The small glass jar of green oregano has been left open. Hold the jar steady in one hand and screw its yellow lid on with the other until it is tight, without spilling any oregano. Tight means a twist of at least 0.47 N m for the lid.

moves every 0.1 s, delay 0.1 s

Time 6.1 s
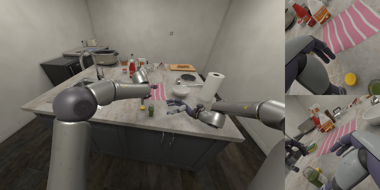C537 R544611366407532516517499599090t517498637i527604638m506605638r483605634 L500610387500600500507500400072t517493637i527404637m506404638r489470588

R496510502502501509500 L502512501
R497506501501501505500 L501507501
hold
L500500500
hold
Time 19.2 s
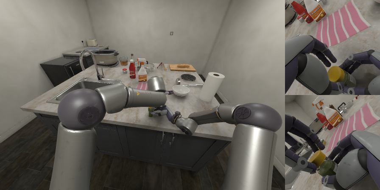C537 R518623372403518519519500598036t517522637i524574638m505574638r486571634 L517610372501600500524500403049t517481637i525416638m506416638r489469588

L500501500500470501500
L500501500500484501500
hold
hold
L501500499t500498500i500501500m500502500
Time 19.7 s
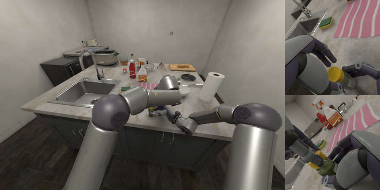C537 R518623372403518519519500598036t516522637i524574638m506574638r486571634 L517609372500600501563501422049t517481637i525416638m505416638r489469588

L500500498499501500500t500495500i500505500m500506500
L500500498t500495500
L500500499500502500500t500495500i500505500m500506500
Rr500494498 Lt500495500i500505500m500506500
L500500500500501500500i500505500m500506500
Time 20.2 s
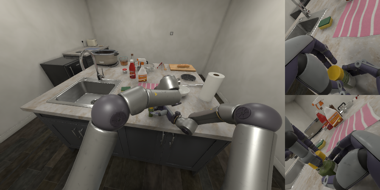C537 R518623372403518519519500598036t516522637i524574638m505574638r486571634 L517610371500600500561500421039t517477637i525420638m505422638r489469588

L500500501500501499500t499500500i500505500m500501500
L500500501500502499500i500505500
Lt500497499i500501500m500503499
L500500500500502500500t501485497i500504499m500508497r500500498
L500501499500508500500t502476494i499509497m500512495r500502495
